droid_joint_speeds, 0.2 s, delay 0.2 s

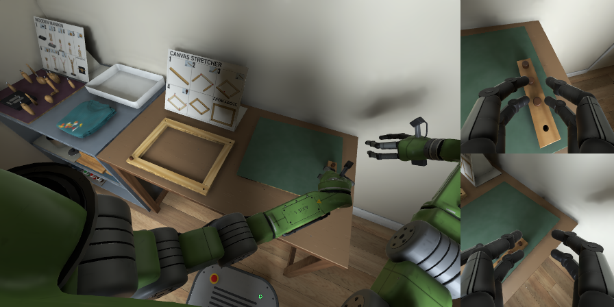R joints 30 15 70 19 75 -104 57, 667 -342 194, 54 46 -71, 65 -76 0, 46, tips 18 -31 147, 18 31 146, -18 31 146, -18 -31 146. L joints -50 12 41 42 -10 -61 142, 579 -256 64, 70 -29 -66, -38 -93 0, 25, tips 18 20 147, 18 -21 146, -18 -20 146, -18 20 147. Torso joints 653. Base. Head 18 54. Camera 104 20 730, 56 18 -81, 31 -95 0

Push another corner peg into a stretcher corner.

[0.00, 0.00, 0.00, 0.00, 0.00, 0.00, 0.00, 0.64, 0.000, 0.000, 0.000, 0.000, 0.000, 0.000, 0.000, 0.000, 0.000, 0.000, 0.000, 0.000, 0.00, -0.01, -0.02, 0.01, -0.04, 0.06, -0.05, 0.87, 0.000, 0.000, 0.000, 0.000, -0.006, 0.004, 0.000, -0.006, 0.004, 0.000, 0.000, 0.000, 0.000, 0.000, 0.000, 0.00, 0.00, 0.00]
